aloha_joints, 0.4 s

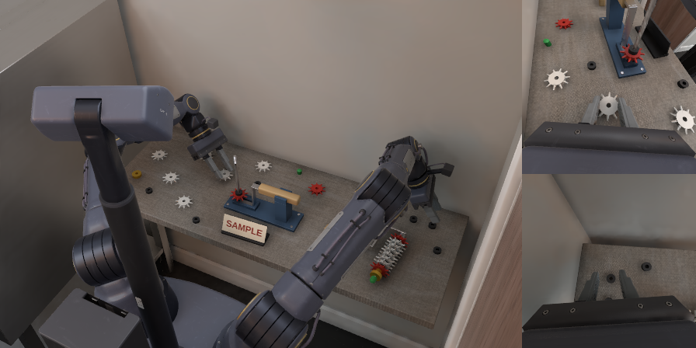R joints 11 62 8 52 -62 68 -81, 660 -393 55, 8 -49 -87, -99 -16 0, 36. L joints 34 72 48 48 -27 86 72, 585 227 30, -21 -64 -74, -95 30 0, 32. Torso joints 510. Base. Camera -430 -478 1192, 63 36 -69, 46 -89 -4
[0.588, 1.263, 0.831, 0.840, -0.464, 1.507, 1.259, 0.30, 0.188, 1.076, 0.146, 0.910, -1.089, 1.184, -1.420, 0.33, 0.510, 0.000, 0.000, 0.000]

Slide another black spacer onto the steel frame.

[0.598, 1.088, 0.901, 0.983, -0.377, 1.540, 1.379, 0.00, 0.189, 1.078, 0.146, 0.912, -1.091, 1.181, -1.418, 0.33, 0.512, 0.000, 0.000, 0.000]
